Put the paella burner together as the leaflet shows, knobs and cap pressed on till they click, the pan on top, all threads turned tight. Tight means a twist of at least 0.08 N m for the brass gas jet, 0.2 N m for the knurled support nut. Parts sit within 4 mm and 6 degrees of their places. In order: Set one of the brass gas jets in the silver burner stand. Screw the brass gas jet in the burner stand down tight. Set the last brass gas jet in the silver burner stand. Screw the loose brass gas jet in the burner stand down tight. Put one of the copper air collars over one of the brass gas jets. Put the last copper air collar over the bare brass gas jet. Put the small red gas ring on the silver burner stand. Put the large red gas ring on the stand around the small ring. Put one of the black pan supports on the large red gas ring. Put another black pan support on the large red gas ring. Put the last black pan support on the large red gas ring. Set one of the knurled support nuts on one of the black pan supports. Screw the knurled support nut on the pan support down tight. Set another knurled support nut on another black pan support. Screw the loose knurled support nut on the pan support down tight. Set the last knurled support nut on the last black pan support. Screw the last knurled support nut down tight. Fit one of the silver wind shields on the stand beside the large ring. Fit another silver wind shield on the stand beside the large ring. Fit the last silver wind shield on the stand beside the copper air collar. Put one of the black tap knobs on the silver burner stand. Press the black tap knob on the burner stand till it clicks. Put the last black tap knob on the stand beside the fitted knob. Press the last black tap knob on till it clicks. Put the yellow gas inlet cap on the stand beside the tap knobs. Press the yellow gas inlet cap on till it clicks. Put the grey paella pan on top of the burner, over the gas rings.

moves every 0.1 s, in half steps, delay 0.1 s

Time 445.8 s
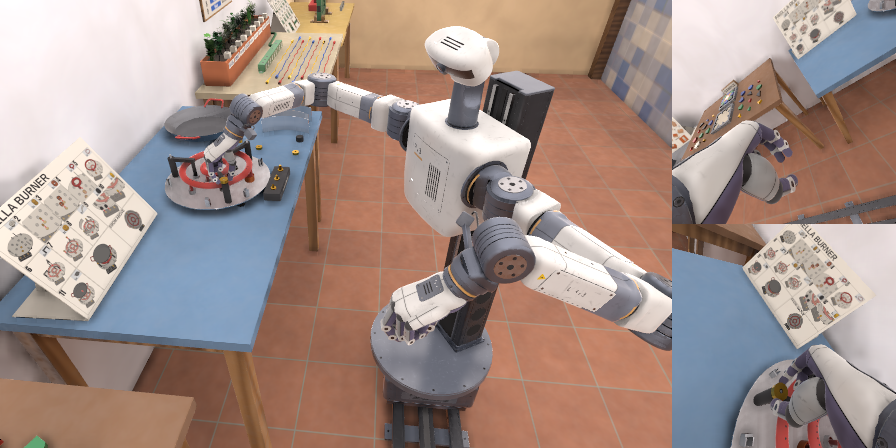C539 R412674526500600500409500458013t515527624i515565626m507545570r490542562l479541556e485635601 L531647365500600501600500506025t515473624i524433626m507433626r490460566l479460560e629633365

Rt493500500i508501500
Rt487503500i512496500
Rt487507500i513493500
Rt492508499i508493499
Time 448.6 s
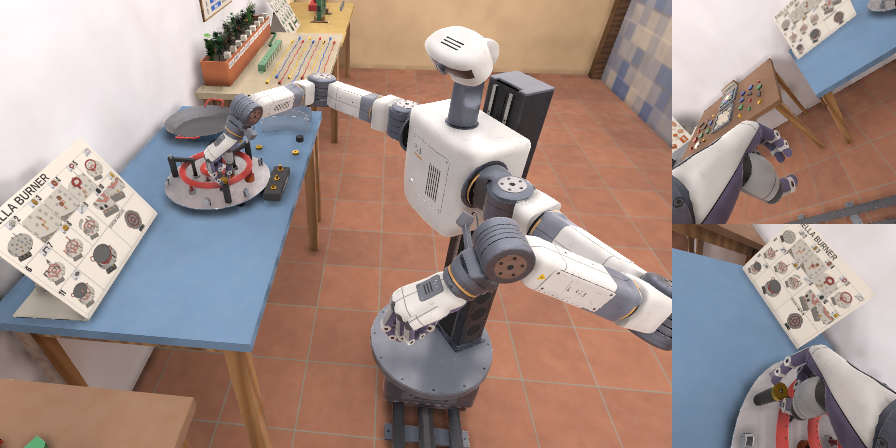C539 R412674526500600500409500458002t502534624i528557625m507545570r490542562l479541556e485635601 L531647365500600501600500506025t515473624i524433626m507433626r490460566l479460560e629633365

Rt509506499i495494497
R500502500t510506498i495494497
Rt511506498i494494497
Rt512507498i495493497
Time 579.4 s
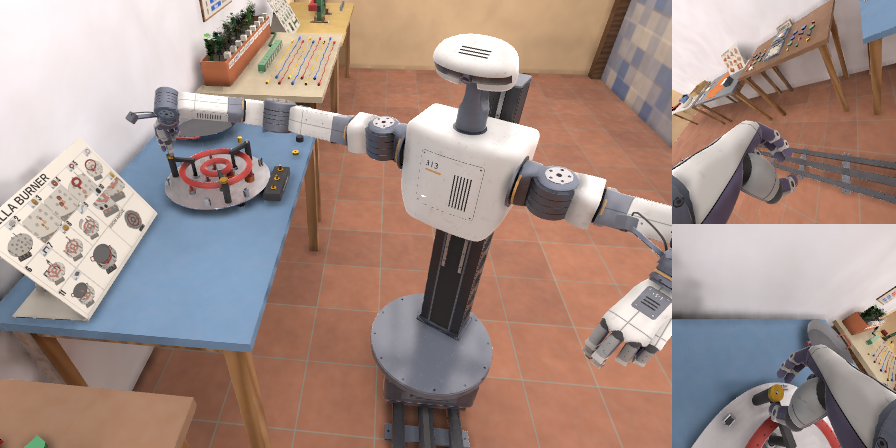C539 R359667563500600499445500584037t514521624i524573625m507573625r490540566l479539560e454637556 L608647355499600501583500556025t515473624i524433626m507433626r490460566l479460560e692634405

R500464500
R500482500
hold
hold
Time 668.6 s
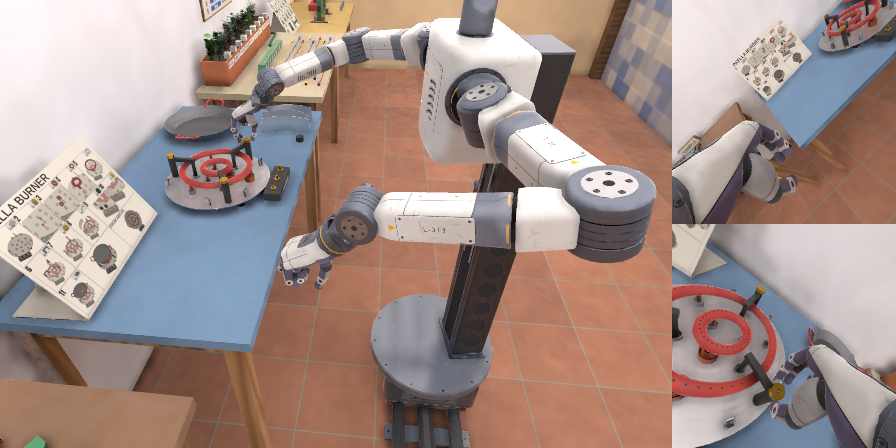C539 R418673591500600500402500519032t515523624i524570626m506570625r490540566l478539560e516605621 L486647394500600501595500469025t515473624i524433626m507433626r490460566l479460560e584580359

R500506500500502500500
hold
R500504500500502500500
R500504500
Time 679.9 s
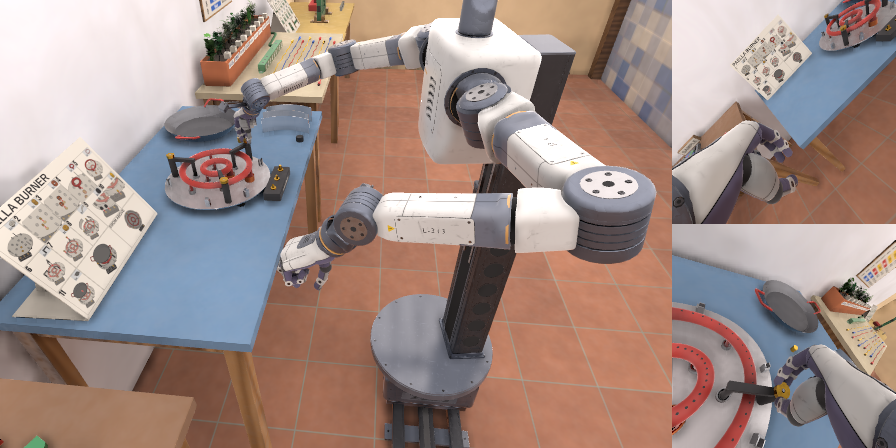C539 R418674590499600500448500585014t509532623i524558624m505564625r490543556l478542551e505611607 L486647393500600501595500470025t515473624i524433626m507433626r490460566l479460560e584580359

Rt514533484
hold
R502498507500510500500
R502498507498528499500e486498482
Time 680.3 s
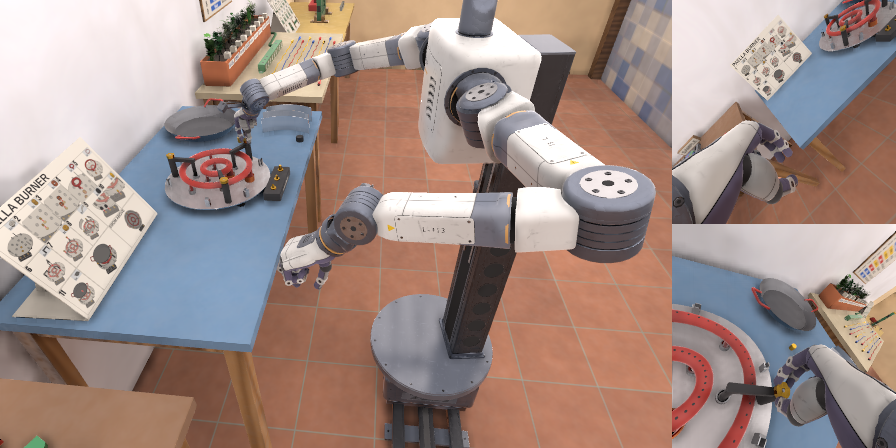C539 R418674590499600500450500586013t510533623i525558625m504563625r490543556l478542551e504611607 L486647394500600501595500469025t515473624i524433626m507433626r490460566l479460560e584580359

R502498507498540499500t515533485i496485494
R501498506501546498500
R502498507501538498500
Rt516533484
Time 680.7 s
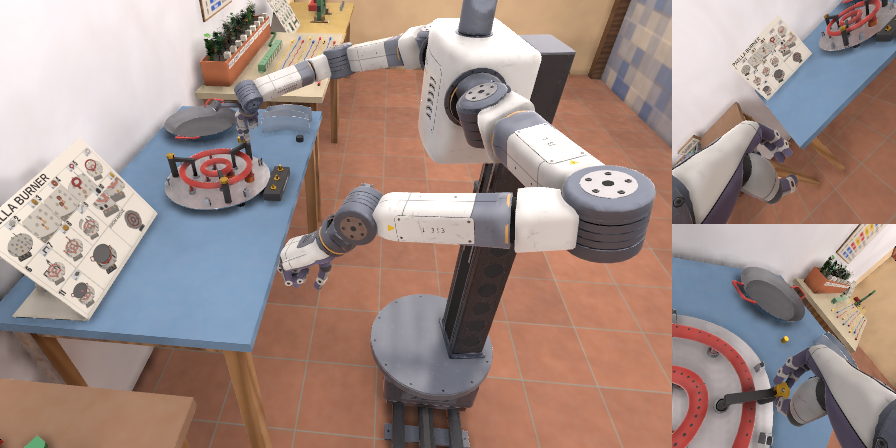C539 R418674590499600500472500596013t510533623i525558625m504564625r490543556l478542551e500612600 L486647394500600501595500470025t515473624i524433626m507433626r490460566l479460560e584580359

hold
hold
Rt509518494i498492497m501489496
R504498505t499500500i500499500m500499500
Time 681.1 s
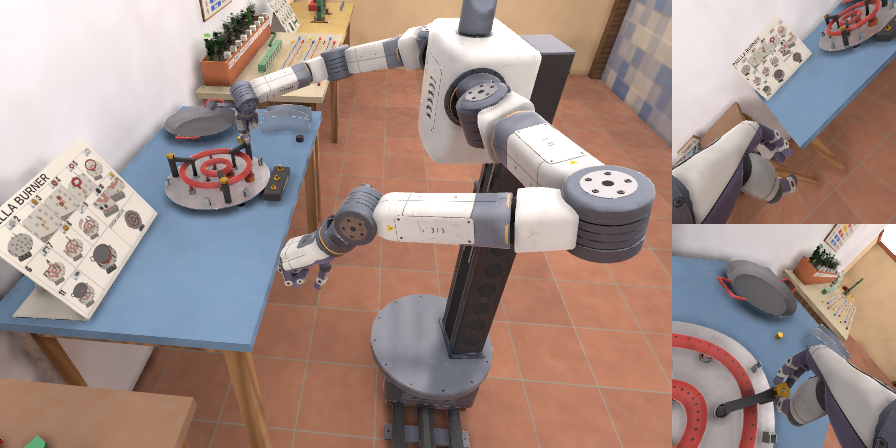C539 R418674590499600500476500597014t510532623i525558625m504564625r490543556l478542551e499612600 L486647394500600501595500469025t515473624i524433626m507433626r490460566l479460560e584580359

R504496505t500498500i500502500m500502500
R504496505500502500500t500497500i500505500m499504500
Rt503491500i500512500m500511500r500499502l500499501
R502496501t505490500i499513500m501508500r500497503l500500503
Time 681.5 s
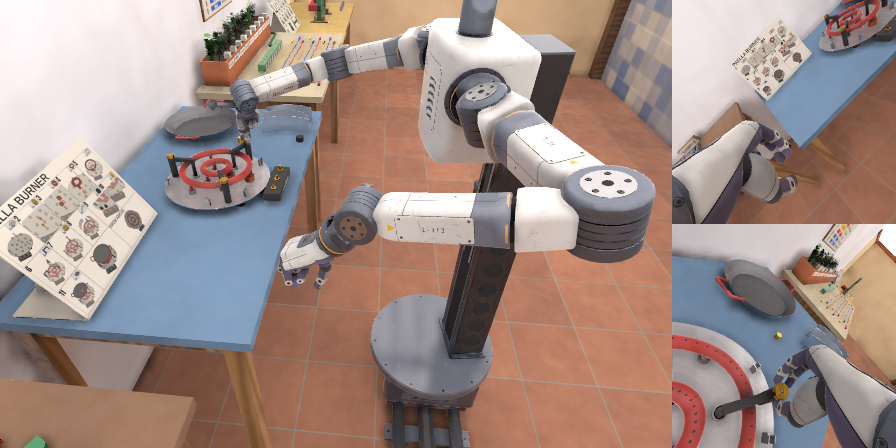C539 R418674591499600500478500597025t510527624i525564625m503569626r490543556l478542551e500612600 L486647394500600501595500469025t515473624i524433626m507433626r490460566l479460560e584580359

Rt505492500i498509500m502504499r500498506l500499503
Rt503498500r500499504l501498506
Ri499500500m502499500
Rr500500502l500500503
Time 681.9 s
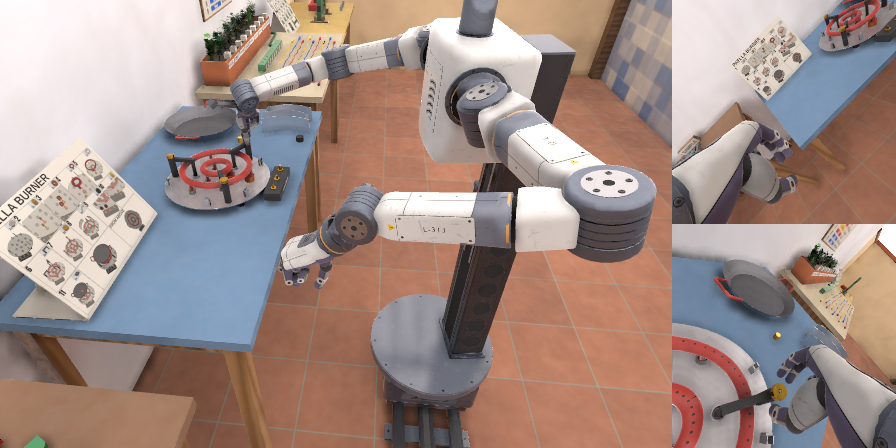C539 R418673591499600500478500597038t514520624i524573625m506573625r490540562l478539557e499612600 L486647394500600501595500469025t515473624i524433626m507433626r490460566l479460560e584580359

Rr500500502l500500502
Rt501501501r500500502
Rr500500502
R500498500500494500500r500500502
R500492500500484500500r500500502l501500501
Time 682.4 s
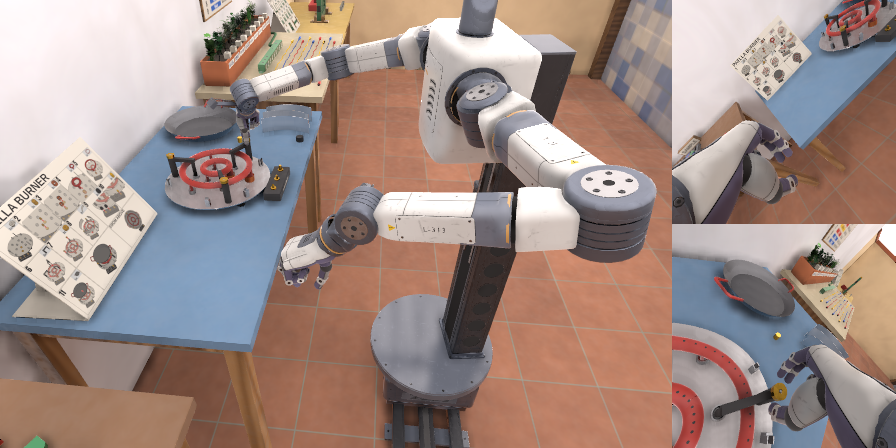C539 R418673591500600500476500597036t515521625i524573625m507572625r490540565l478539559e500612600 L486647394500600501595500469025t515473624i524433626m507433626r490460566l479460560e584580359

R500488500500476500500
R500484500500470500500
R500482500500466500500e517482533
R500480500500464500500
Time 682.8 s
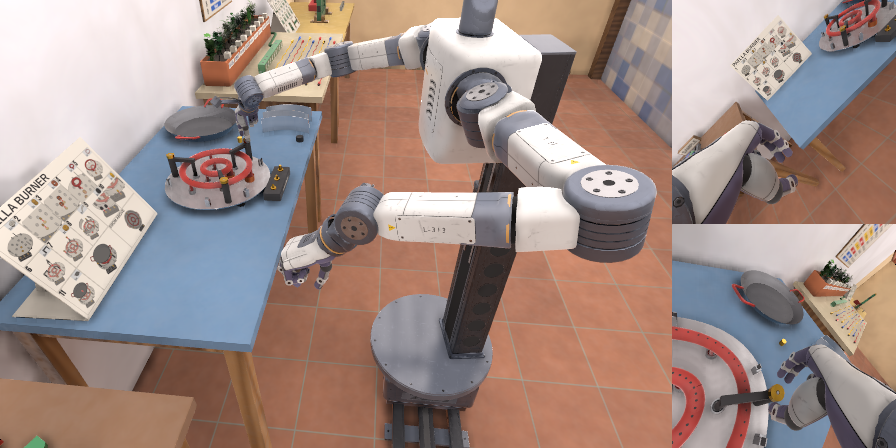C539 R418670591500600500455500589036t515521625i524573625m507572625r490540566l479539560e503609606 L486647394500600501595500469025t515473624i524433626m507433626r490460566l479460560e584580359

R500482500500464500500
R502484501500466500500
R502482501498466499500
R500482500498466499500
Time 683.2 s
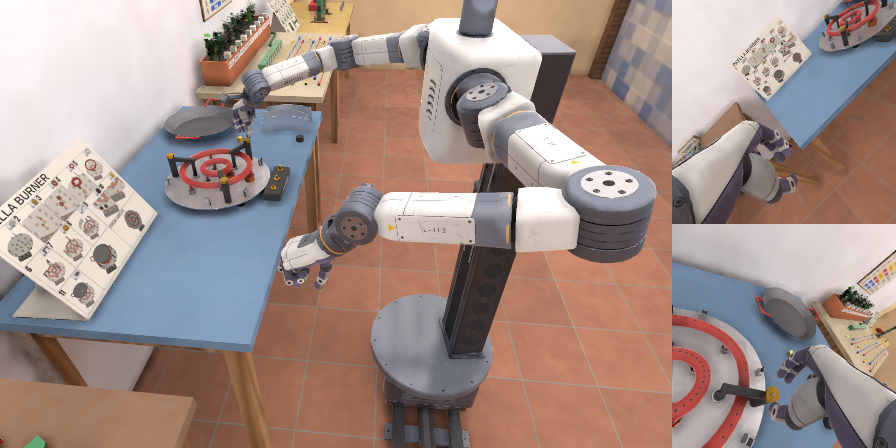C539 R418667591500600500436500577036t515521625i524573625m507572625r490540566l479539560e507607612 L486647394500600501595500469025t515473624i524433626m507433626r490460566l479460560e584580359

R500482500500468500500
R500486500500472500500
R500490500499480502500
hold
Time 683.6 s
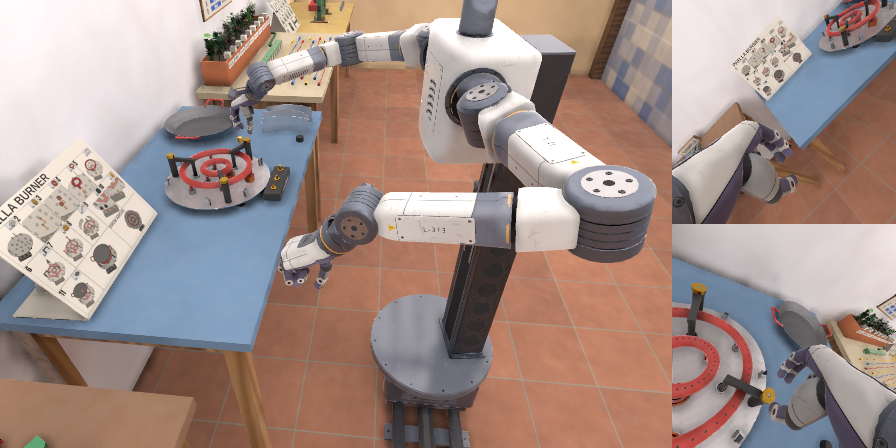C539 R418664591500600500423500563036t515521625i524573625m507572625r490540566l479539560e510605616 L486647394500600501595500469025t515473624i524433626m507433626r490460566l479460560e584580359

hold
R498500499
hold
B500500501
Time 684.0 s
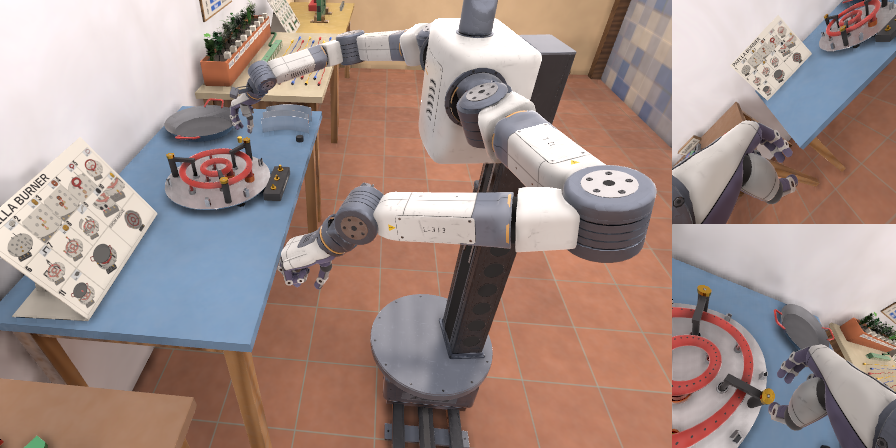C539 R418663591500600499422500563036t515521625i524573625m507572625r490540566l479539560e511605616 L486647394500600501595500470025t515473624i524433626m507433626r490460566l479460560e584580359

B500500508
B500500521
R501500498 B500500537
B500500551
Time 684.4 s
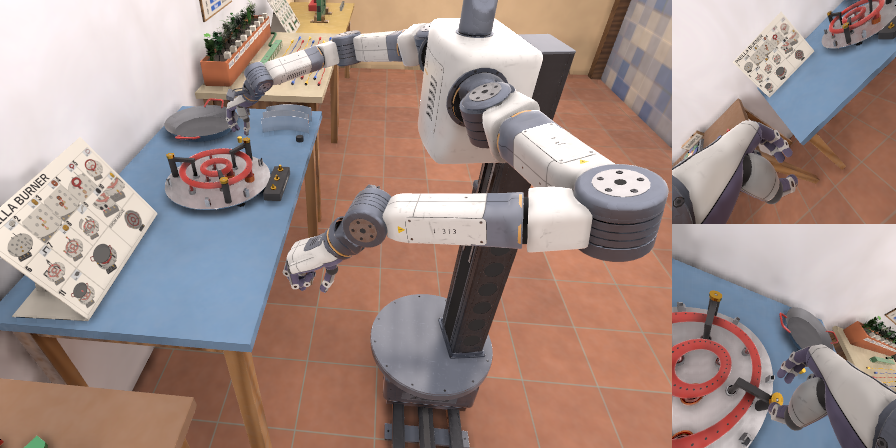C539 R412664578500600499418500557036t515521625i524573625m507572625r490540566l479539560e504605612 L494647387500600501597500477025t515473624i524433626m507433626r490460566l479460560e592580359

B500500562
B500500570
B500500574
B500500574
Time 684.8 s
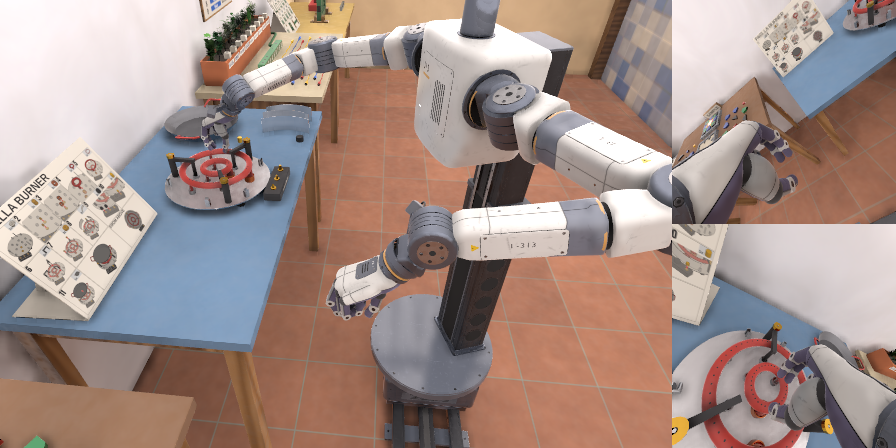C539 R401663545500600499409500541036t515521625i524573625m507572625r490540566l479539560e484605593 L516647372500600501600500495025t515473624i524433626m507433626r490460566l479460560e620580363

B500500570
B500500564
B500500555
R499500502500500500500 B500500543
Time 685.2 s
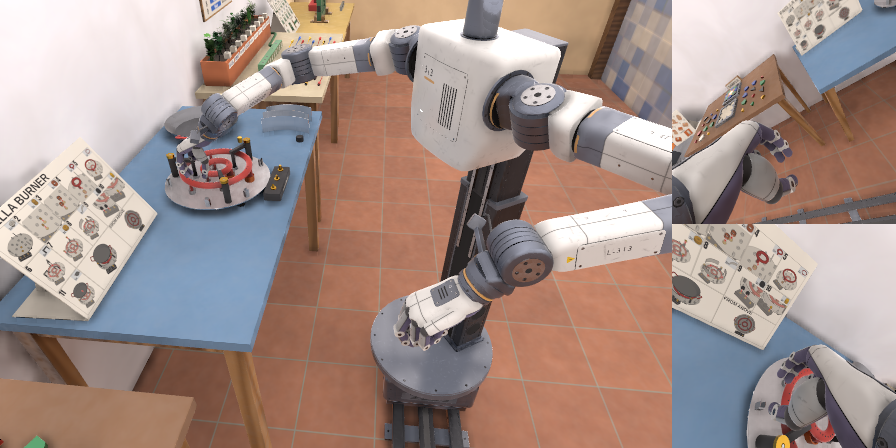C539 R396663509500600499403500523036t515521625i524573625m507572625r490540566l479539560e468605572 L542647360500600501599500514025t515473624i524433626m507433626r490460566l479460560e645580372

B500500528
B500500513
hold
hold
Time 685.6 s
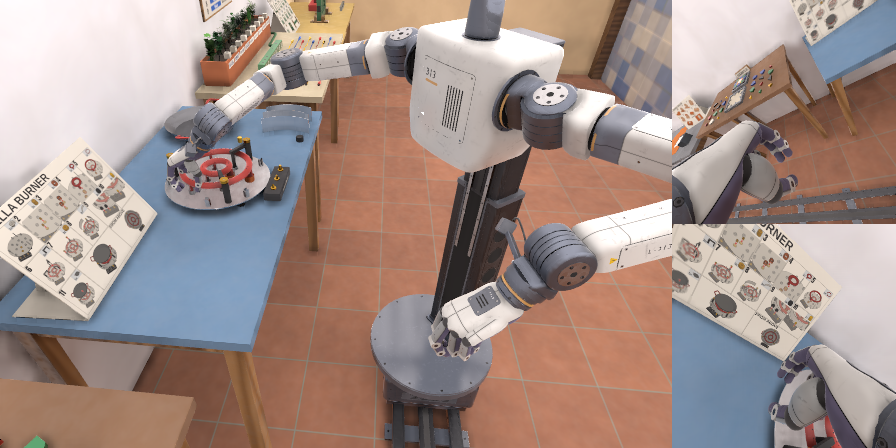C539 R395663499500600500402500518036t515521625i524573625m507572625r490540566l479539560e464605565 L549647358500600501598500519025t515473624i524433626m507433626r490460566l479460560e652580375

hold
hold
hold
hold
